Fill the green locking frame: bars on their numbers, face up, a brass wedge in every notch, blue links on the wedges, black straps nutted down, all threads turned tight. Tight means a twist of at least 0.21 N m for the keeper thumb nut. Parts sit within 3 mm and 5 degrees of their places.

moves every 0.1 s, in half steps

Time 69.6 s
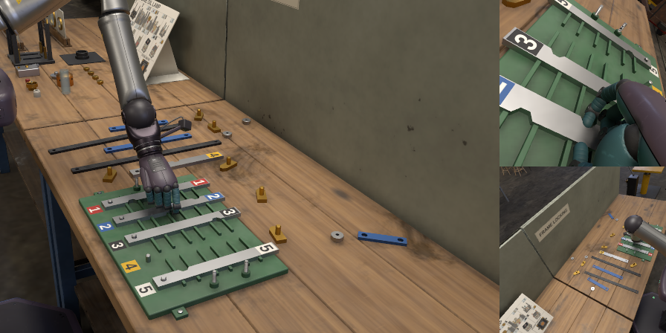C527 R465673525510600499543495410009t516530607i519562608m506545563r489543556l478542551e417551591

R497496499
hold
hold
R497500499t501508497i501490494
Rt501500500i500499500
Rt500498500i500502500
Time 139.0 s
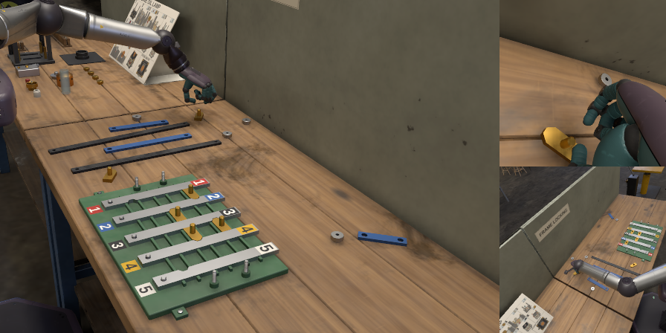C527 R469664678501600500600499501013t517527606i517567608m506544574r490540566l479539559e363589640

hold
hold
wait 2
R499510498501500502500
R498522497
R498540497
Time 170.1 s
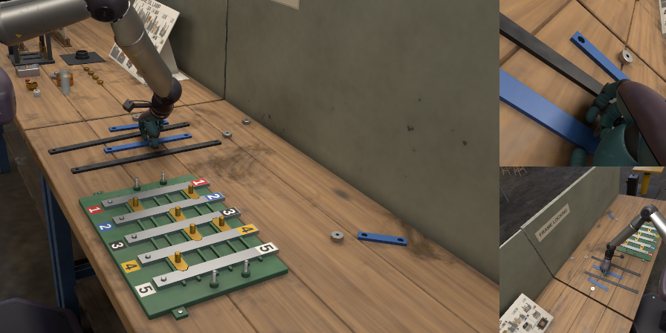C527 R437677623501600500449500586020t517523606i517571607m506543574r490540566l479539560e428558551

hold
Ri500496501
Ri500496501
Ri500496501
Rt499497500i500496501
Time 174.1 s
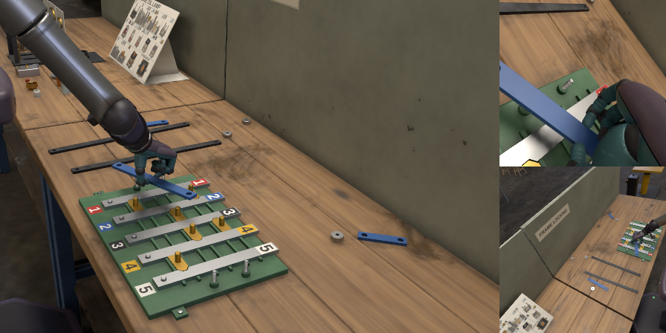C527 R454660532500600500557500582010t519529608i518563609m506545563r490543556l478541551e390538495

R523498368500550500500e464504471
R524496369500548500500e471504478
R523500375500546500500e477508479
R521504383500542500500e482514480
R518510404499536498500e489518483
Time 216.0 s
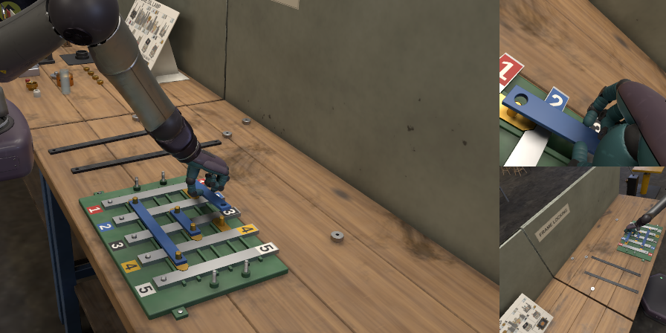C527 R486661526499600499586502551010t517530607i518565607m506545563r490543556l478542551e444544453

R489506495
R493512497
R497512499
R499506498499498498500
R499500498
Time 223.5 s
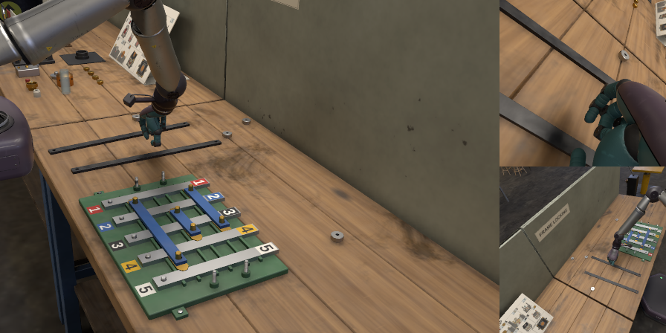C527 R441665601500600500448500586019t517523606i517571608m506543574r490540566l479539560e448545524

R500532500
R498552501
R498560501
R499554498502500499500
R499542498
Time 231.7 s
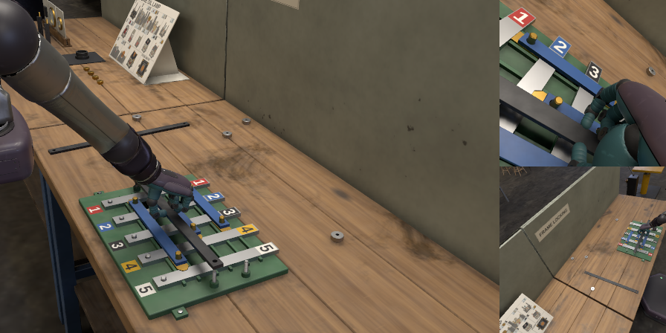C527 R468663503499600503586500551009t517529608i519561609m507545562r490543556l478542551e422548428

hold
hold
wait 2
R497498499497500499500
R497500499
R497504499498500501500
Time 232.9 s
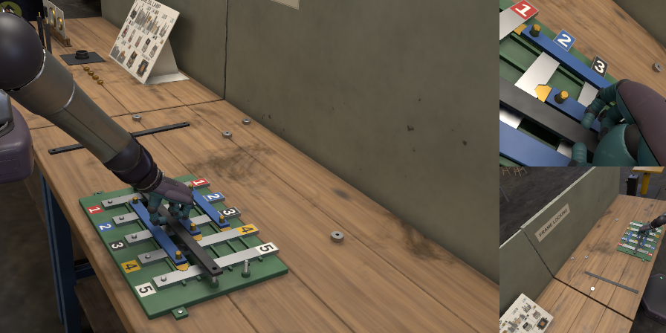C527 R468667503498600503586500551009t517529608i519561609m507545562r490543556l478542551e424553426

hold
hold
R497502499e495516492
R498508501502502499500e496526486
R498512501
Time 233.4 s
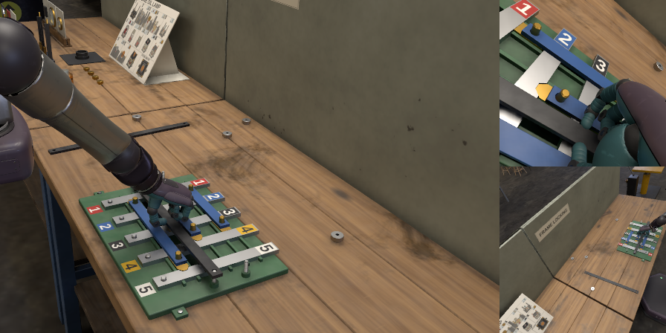C527 R468668503497600504586500551009t517529608i519561609m507545562r490543556l478542551e423555425

R500514500t500513493i502485490
R497510499502500499500t500504498i500494497
R497506499t500499500i500501500
Rt499496501i499503500
Rt500494501i500505500
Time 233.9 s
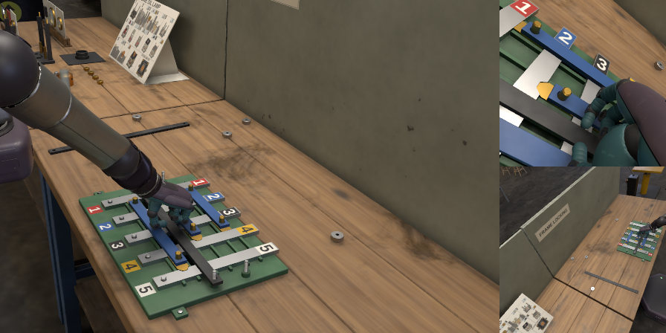C527 R468669503498600505586499550010t517529607i519562608m507545562r490543556l478542551e423558424

Rt499492500i498510499m500499505r500499504l501498503
R497506499t499491501i498510500m500498507l500499503
Rt499492501i498509500m500498508r500498507l500499504
Rt500493502i498508501m500500507r500499503l500499502
Rt500493501i498508501l501498504
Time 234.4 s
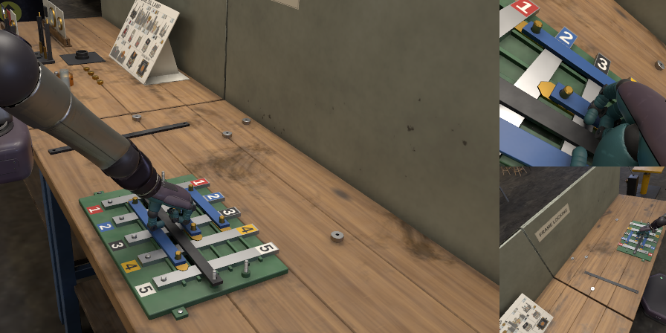C527 R468669503498600505586499550016t517524605i518567606m507543571r490541562l478541555e423558424

Rt500493502i498508502m500501503r500500502
Ri497508503r500501503l501499503
Rt501493502r500500502
Rr500500502l500500502
Ri497509504
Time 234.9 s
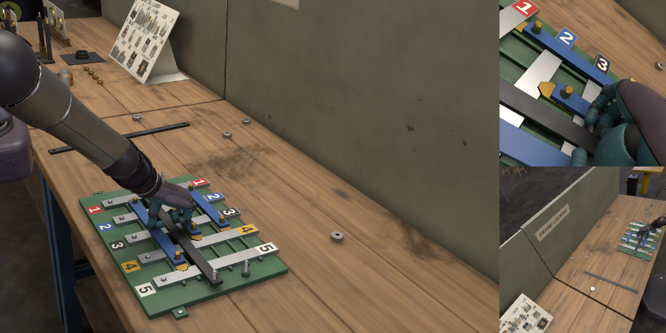C527 R468669503498600505586499551017t517524606i517567606m507544574r490541565l478539559e423558424

hold
Rr500500501
Ri497510504
R500502500
R500492500t501492502i497511504
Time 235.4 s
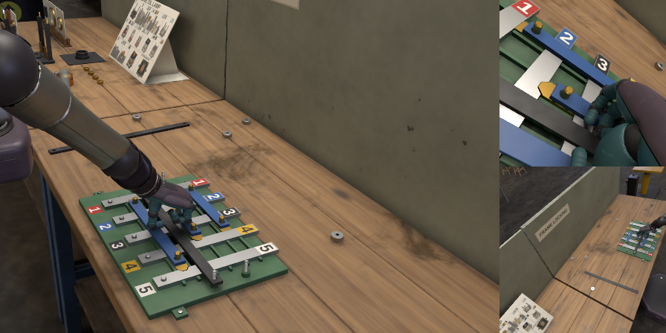C527 R468669503498600505586499551017t517524606i517567607m507544574r490541566l478539560e423558424

R499478503500500500500
R496462512500496500500t500495500i497511503
R489458531500490500500i499504500
R478468558500480500500t499505498i501495497r500500499l501500499
R462482585498470501500t500510498i503486495m500500497r500500497l501501498e544484545
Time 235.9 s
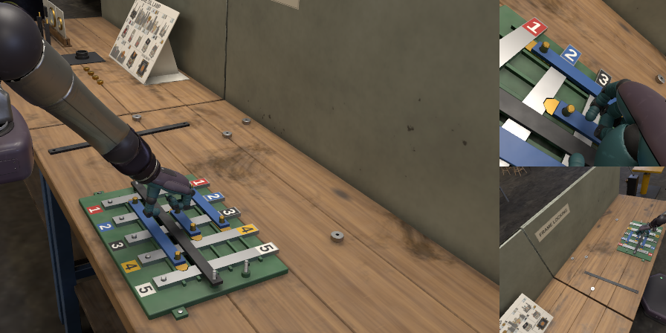C527 R466663508498600505583499556024t517519606i517571608m507544574r490541565l479539559e423550428

R453494610497460499500t499502500i500497499m500500501r500499500l501500500e566498557
R444498630497452499500t500502501l500500501e582504573
R441498639499448498500t500502500i500499500m500499501r500500501l500500501e589504595
R438498643499446498500t500499500i500502500m500500501r500500501e587502608
R437498642499448498500t501500500i500501500
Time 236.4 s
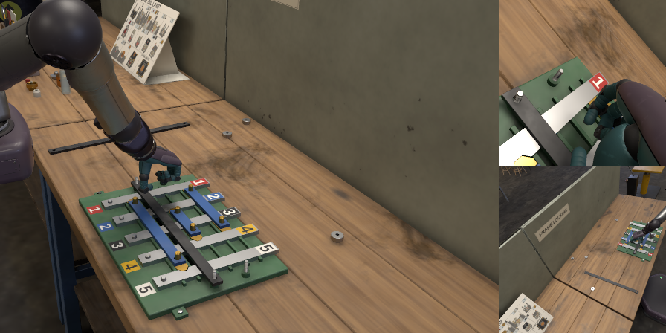C527 R455662536497600503558500581018t517523606i517568607m507544574r490540566l479539559e440550443

R437500642499448498500
R437498642499448498500t500501500
R437498642502448499500
R437498642502446499500e538486659
R437498642502446499500e522482665
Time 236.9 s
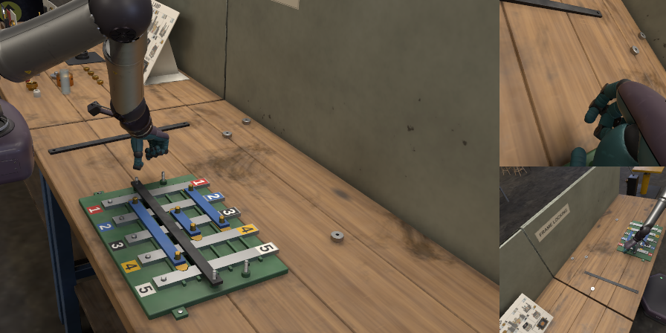C527 R443662565497600501524500597019t517524606i517570607m507544575r490540566l479539559e453547474

R437498642501448497500e504476674
R437498642501448497500e483472681
R437498642501448497500e462470683
R437498642501448497500
R437498642501448497500
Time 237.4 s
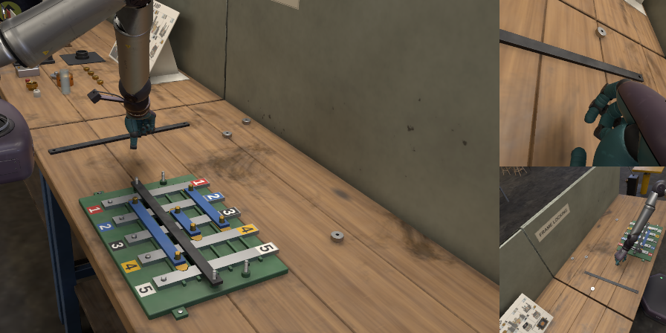C527 R431662595499600500486500599019t517524606i517570607m507544575r490540566l479539559e450541511

R437498642502448499500
R439496640502446499500e407500661
R442498634502448499500e411514642
R445502620501454497500e423528620
R455510599501462497500e444540589
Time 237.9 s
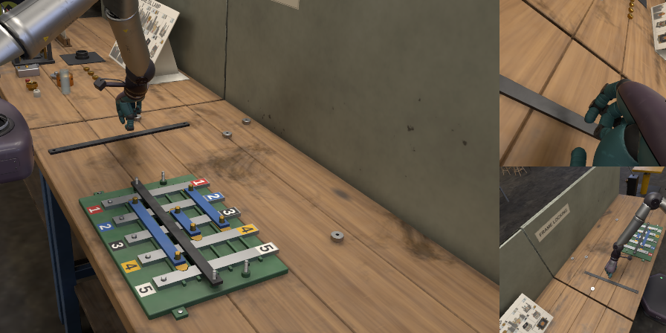C527 R419663624500600500452500587019t517524606i517570607m507544575r490540566l479539559e433542544

R468514569502474499500e465540564
R481514544502484499500e480532539
hold
R494504506
hold
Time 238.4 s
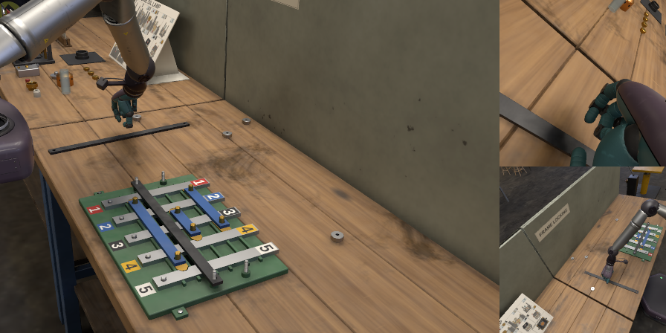C527 R416665631500600500443500582019t517524606i517570607m507544575r490540566l479539559e428547552

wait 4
R502498496
hold
hold
hold
R498512497500498500500
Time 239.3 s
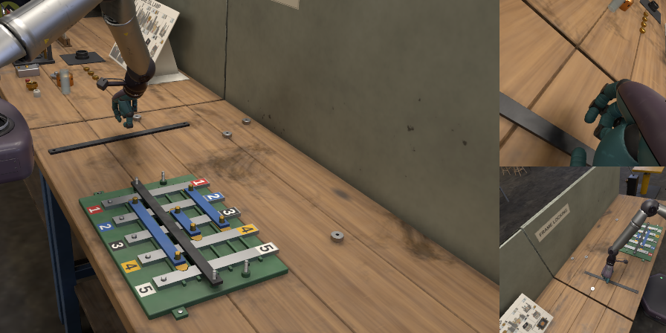C527 R416665631500600500443500582019t517524606i517570607m507544575r490540566l479539559e428547552

R496530498
R496550501
R497560499501500502500
R497552499
R499540496
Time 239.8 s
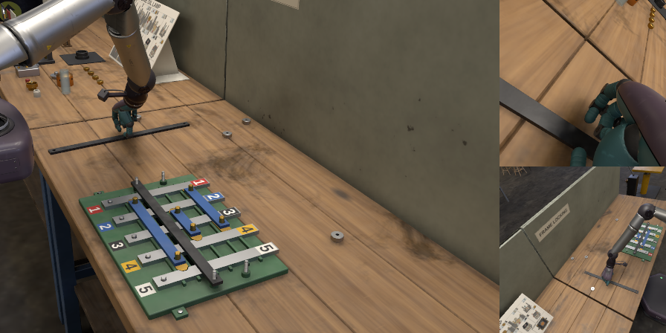C527 R416674632500600500443500582019t517524606i517570607m507544575r490540566l479539559e431555554

R501522497
R501510497
hold
Rt501504501i500496501
hold
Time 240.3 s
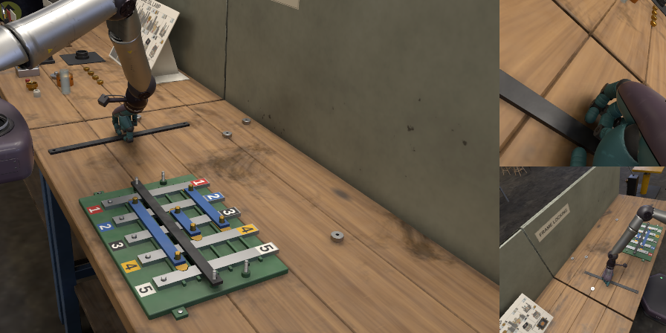C527 R416677632500600500443500582018t517524606i517570607m507544575r490540566l479539559e432557554

Ri500496501
Rt500503500i500496501
Ri500496501
Rt500502500i500496501
Rt500498501i501496501
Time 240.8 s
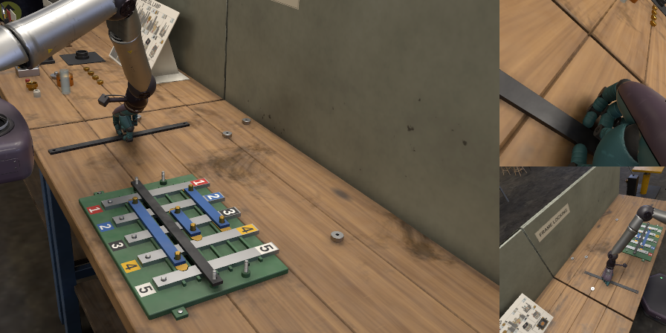C527 R416677632500600500443499582011t517527606i518562607m507544575r490540566l479539559e432557554

Rt500498500i501496500
Rt500499500i500500501
Rt501508498i501495498m500500498r500500499l500500499
Rt501515495i501490495m500500497r500500497l500500497
Rt502520492i503485491l501500497
Rt502518492i503484491m500500497r500500497
Rt502519491i503483490m500500497r500500497l501501498
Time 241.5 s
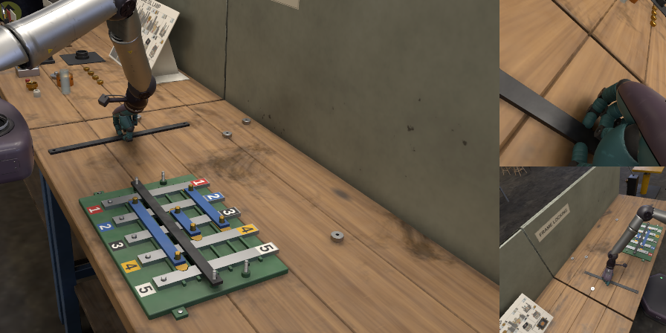C527 R416677632500600500443499582009t517529606i518562607m507544571r490540563l479539557e432557554

Rm500500497l501501498
Ri503482490m500500497r500500497l500500498
Rt500518491i500482490m500500497r500501497l500500498
hold
Rt503518491m500500497r500501497l500501498
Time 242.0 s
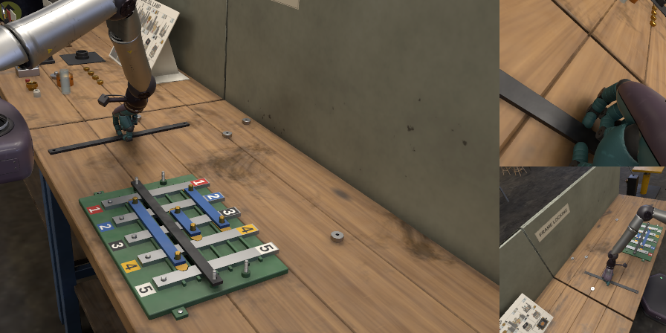C527 R416677632500600500443499582009t517530607i518562608m507544567r490541559l479540553e432557554

R499502498
R499496498m500500497r500501498l500501498
R501480494
R506458487500504500500
R515430468500512500500t503518490m500501499r500502499l500501499
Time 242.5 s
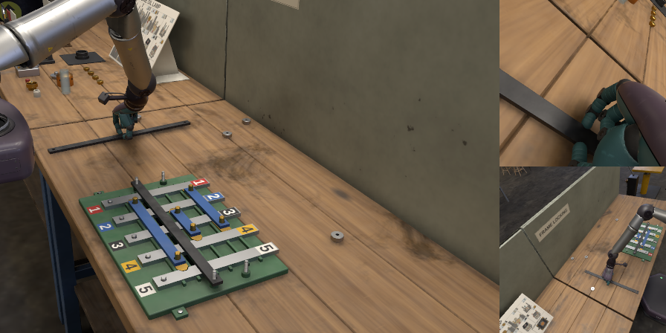C527 R416674631500600500444500583008t517530607i518562609m507544563r490542556l478541551e432556554

R529406445500520500500
R544400421500528500500e508398421
R558414399500536500500e518408404
R564440386500540500500e532430395
R565468381500544500500e546458388
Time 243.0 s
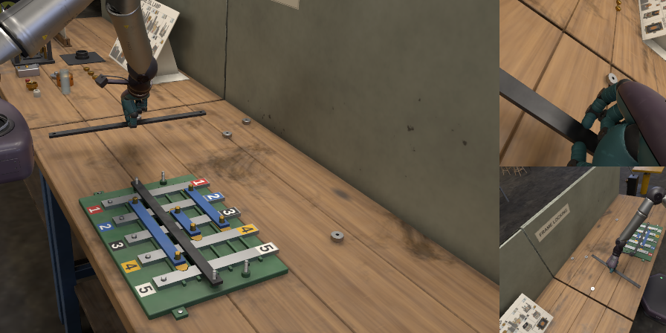C527 R426658613500600501464499593009t518530607i518562609m507545563r490543556l478542550e435537536

R567486380500544500500e553478384
R567494380500544500500
R567496380500544500500
R567496380498544501500
R567496380498542501500
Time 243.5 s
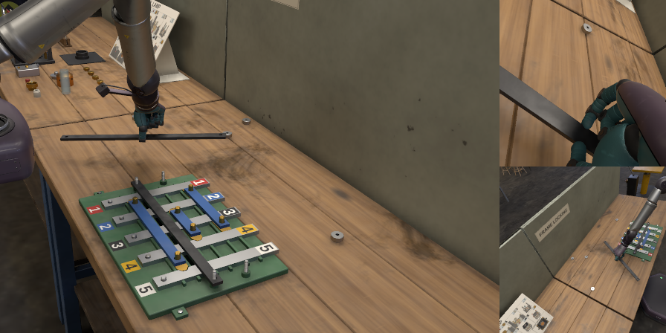C527 R440657588500600501495499600009t518530607i518562609m507545563r490543556l478542550e447536509

R568496381500542500500
R565496381500542500500
R565496381500544500500
R565496381500544500500
R566496382500544500500e484514377
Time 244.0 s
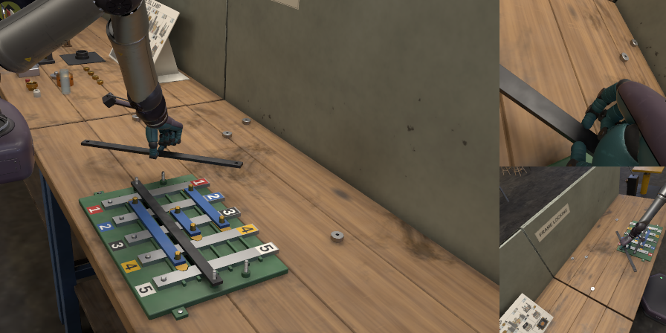C527 R453657566500600501523499597009t518530607i518562609m507545563r490543556l478542550e449538480

R565498381500544500500
R566498382498544501500
R565498381498544501500
R568496381499544498500
R566496382499544498500
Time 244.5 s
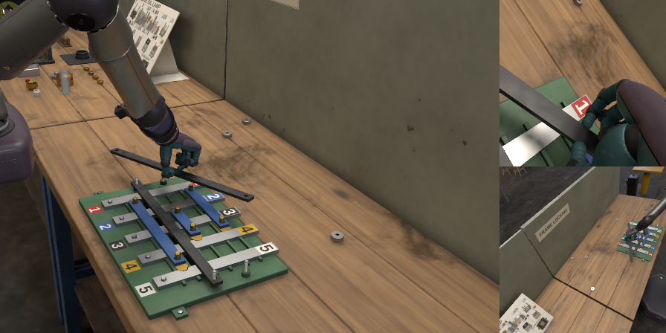C527 R468657539500600500555500583009t518530607i518562609m507545563r490543556l478542550e443540458

R566496382500544500500e456504426
R564498386500544500500e458502436
R562500390500544500500e462508441
R553506406499540498500
R539512429500534500500
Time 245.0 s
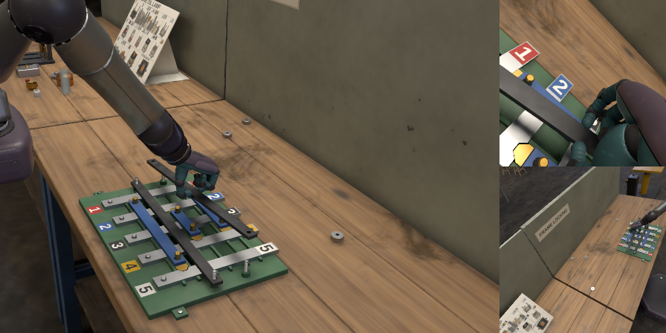C527 R481658516500600501578500563009t519530607i518562609m507545563r490543556l478542550e434541444

R525514455500526500500
R512508478500520500500
R503500491497514499500
R499496498499510498500
R497494499499508498500
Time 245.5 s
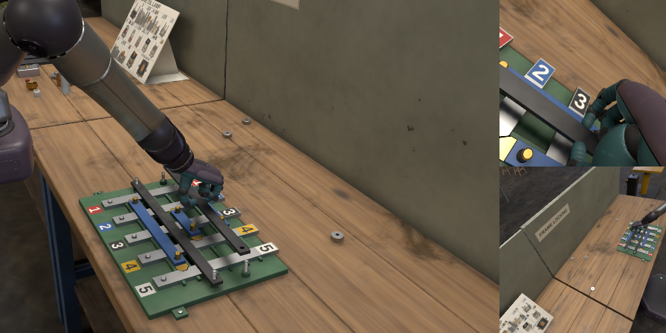C527 R484660512500600500585500553009t519530607i518562609m507545563r490543556l478542550e434545440

R496496501500504500500
hold
hold
Rt500518490i504482488r499500500
hold
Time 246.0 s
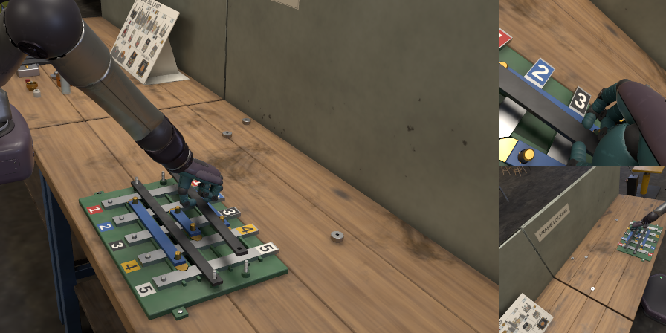C527 R483660512500600500586500551009t518530608i518562609m507545563r490543556l478542550e434545440

hold
hold
hold
R497496502
hold
hold
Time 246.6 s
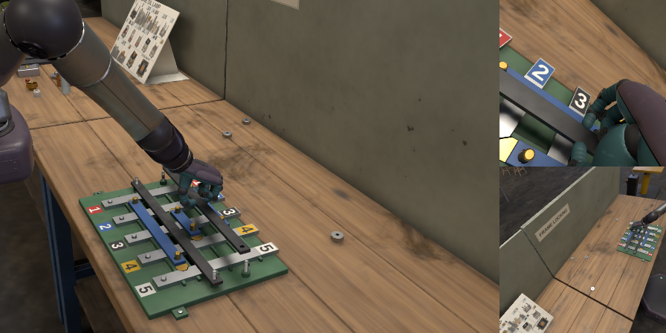C527 R483660512500600500586500551009t518530608i518562609m507545563r490543556l478542550e434546440

hold
hold
R497492499501500502500
R496490498
R489492495504500502500
R482498490
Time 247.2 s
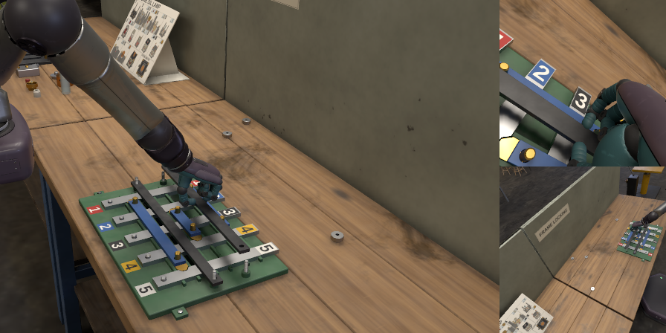C527 R483660512499600501586500551009t518530608i518562609m507545563r490543556l478542550e433545440

R480504492
R484510494
R491514497
R496516501
R502510503500496500500
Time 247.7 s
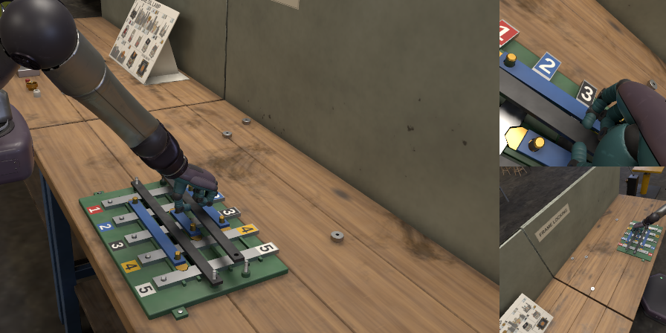C527 R481663511499600502586500551009t518530608i518562609m507545563r490543556l478542550e432548436

R507502507500494500500
R513496508500492500500
R513494508500492500500
hold
hold
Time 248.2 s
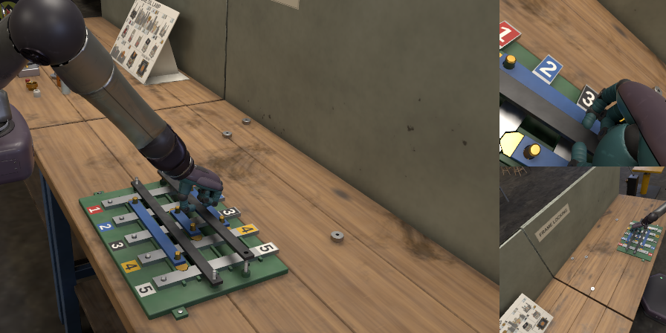C527 R483664512498600502583500555009t518530608i518562609m507545563r490543556l478542550e435548439

hold
hold
R497498499502498499500
R499500498503498501500
R499504498
R499508498506500501500
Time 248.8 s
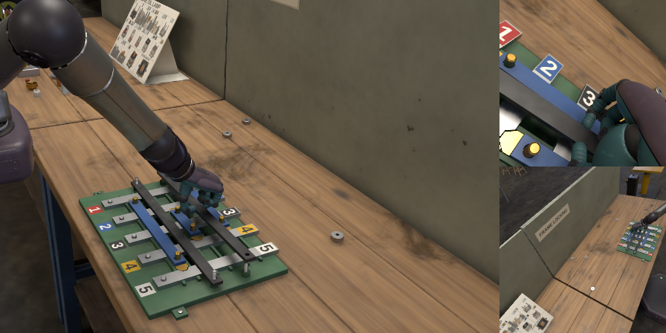C527 R483665512498600503583500556009t518530608i518562609m507545563r490543556l478542550e435549439

R498512501507500503500
R497512499
R498506501504500502500
hold
hold
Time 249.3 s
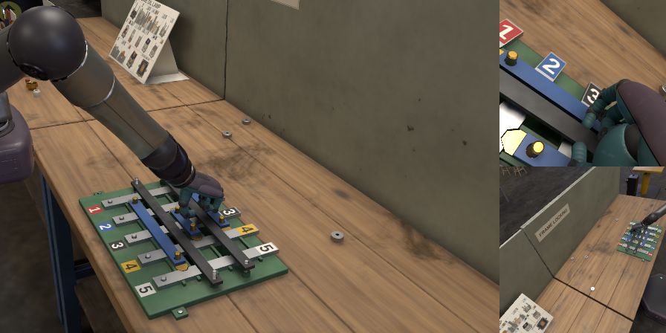C527 R483667512496600506583499556009t518530608i518562609m507545563r490543556l478542550e435552437

hold
R497500499
R497506499e502514496
R497510499498500501500e504518495
R497514499t500514493i503486491e506516498
R497510499t500505498i501495498
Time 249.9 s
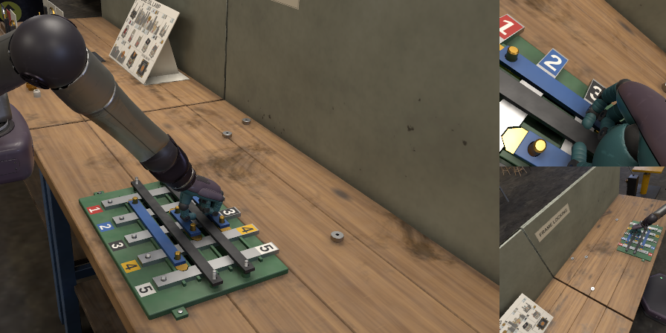C527 R483669512496600506583500556009t518530608i518562608m507545563r490543556l478542550e435555436

Rt500499500i500501500
Rt500496500i500503500
Rt499494500i499506500
Rt499492501i499509500m500499505r500498504l501498504
Rt499492501i499510500m500499506r500499504l501497504
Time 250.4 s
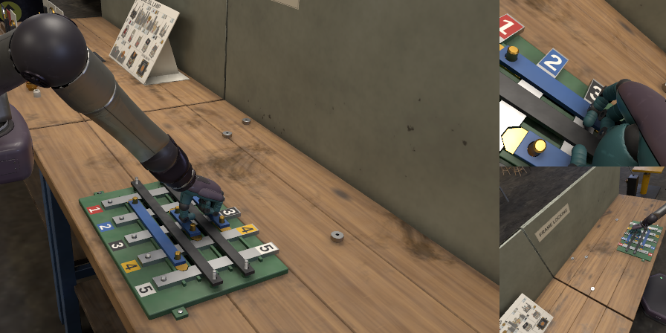C527 R483669512496600506583500556014t517526606i517566607m507544565r490542558l478541552e436555436

Rm500500506r500498507l500499504
Rt499494501i499507501m500500506r500500504l500499502
Ri498507501m500500505r500500504l500500502
Ri498507502m500499504r500500502
Rt499494502r500500502l501500502
Ri498508503r500500502
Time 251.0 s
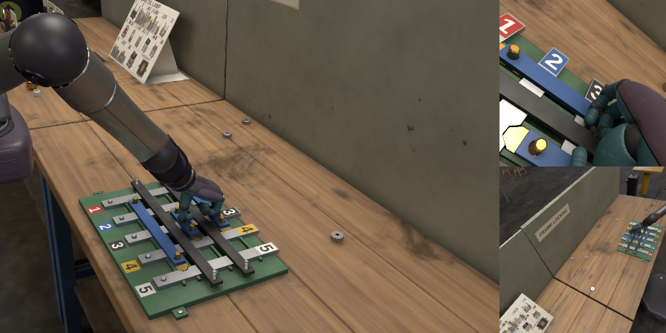C527 R483669512496600506583500556016t517524605i517568606m507543573r490541564l478539557e436555436

Rm500500501r500500502l501500502
Rl500500502
R498498501i498508503r500499501
R498486501i498509503
R507474500500504500500
R522462500500508500500t500499501i498508503
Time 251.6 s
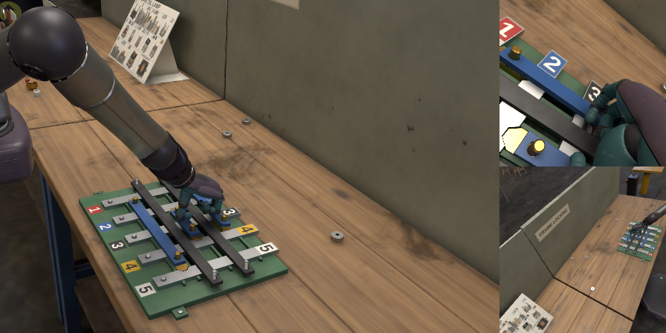C527 R483667512496600506583500555024t516519607i517571608m507543574r490540566l478539559e435553437

R549464499499516498500t500499500i498513502
R578476494497524499500t500500499i499506499
R605488493497534499500i500499498e536486555
R630496491496540498500i501494498e547492572
R645498491496546498500e554502582
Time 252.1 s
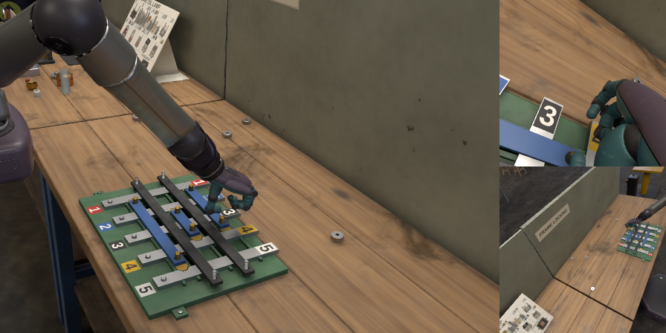C527 R503663510497600505593501537026t516519606i516576608m507543574r490540566l478539559e440546447

R651500490496548498500e556504597
R654496490496550498500e555510602
R654496490496550498500e553524599
R654496490493550497500e552548583
R655498489494548499500
